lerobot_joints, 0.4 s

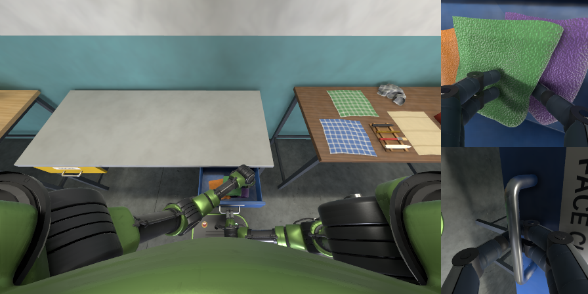R joints -91 -25 90 -11 -66 95, 206 -54 679, 77 0 -64, 64 0 77, 0, tips 0 -1 143, 12 0 144, -12 0 144. L joints -52 11 68 14 -63 137, 352 -116 712, 0 34 -94, 0 -94 -34, 34, tips 0 26 145, 12 -25 146, -12 -26 146. Torso joints 668. Base. Head 0 60. Camera 100 -2 1657, 50 0 -87, 0 -100 0
{"right_j1.pos": -90.7, "right_j2.pos": -25.4, "right_j3.pos": 90.5, "right_j4.pos": -11.3, "right_j5.pos": -65.7, "right_j6.pos": 95.3, "right_grip.pos": 0, "right_thumb_x.pos": 0.0, "right_thumb_y.pos": -1.1, "right_thumb_z.pos": 142.5, "right_index_x.pos": 11.5, "right_index_y.pos": 0.2, "right_index_z.pos": 143.9, "right_middle_x.pos": -11.5, "right_middle_y.pos": -0.1, "right_middle_z.pos": 144.1, "left_j1.pos": -52.0, "left_j2.pos": 11.3, "left_j3.pos": 67.5, "left_j4.pos": 13.6, "left_j5.pos": -63.4, "left_j6.pos": 137.4, "left_grip.pos": 27, "left_thumb_x.pos": 0.0, "left_thumb_y.pos": 26.2, "left_thumb_z.pos": 145.2, "left_index_x.pos": 11.5, "left_index_y.pos": -25.1, "left_index_z.pos": 146.3, "left_middle_x.pos": -11.5, "left_middle_y.pos": -25.6, "left_middle_z.pos": 146.4, "t1.pos": 667.7, "forward.pos": 0.0, "left.pos": 0.0, "turn_left.pos": 0.0, "pan.pos": 0.0, "tilt.pos": 60.0}

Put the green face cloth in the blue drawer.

{"right_j1.pos": -91.3, "right_j2.pos": -25.5, "right_j3.pos": 91.0, "right_j4.pos": -11.2, "right_j5.pos": -66.2, "right_j6.pos": 95.9, "right_grip.pos": 0, "right_thumb_x.pos": 0.0, "right_thumb_y.pos": 24.1, "right_thumb_z.pos": 124.5, "right_index_x.pos": 11.5, "right_index_y.pos": -18.7, "right_index_z.pos": 132.0, "right_middle_x.pos": -11.5, "right_middle_y.pos": -19.0, "right_middle_z.pos": 132.4, "left_j1.pos": -52.0, "left_j2.pos": 11.1, "left_j3.pos": 68.0, "left_j4.pos": 13.5, "left_j5.pos": -63.6, "left_j6.pos": 137.4, "left_grip.pos": 34, "left_thumb_x.pos": 0.0, "left_thumb_y.pos": 31.2, "left_thumb_z.pos": 145.2, "left_index_x.pos": 11.5, "left_index_y.pos": -30.1, "left_index_z.pos": 146.2, "left_middle_x.pos": -11.5, "left_middle_y.pos": -29.6, "left_middle_z.pos": 146.4, "t1.pos": 668.0, "forward.pos": -0.1, "left.pos": -0.1, "turn_left.pos": 0.0, "pan.pos": -0.1, "tilt.pos": 60.0}
